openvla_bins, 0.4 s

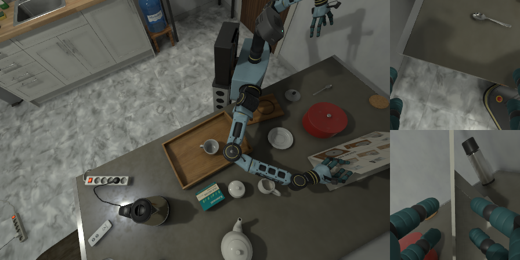R 660 164 769, 95 -31 1, 31 95 8, 30, tips 19 -23 131, 19 23 131, -19 23 131, -19 -23 131. L 753 -601 1032, 44 69 58, -75 64 -19, 112, tips 19 66 131, 19 -66 131, -19 -66 131, -19 66 131. Base. Camera 1781, -13 -42 -90

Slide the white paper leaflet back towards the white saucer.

128 127 128 128 128 128 63 128 130 128 128 126 128 128 126 128 128 130 128 128 128 128 128 128 128 255 128 128 128 128 128 128 128 128 128 128 128 128 128 128 128
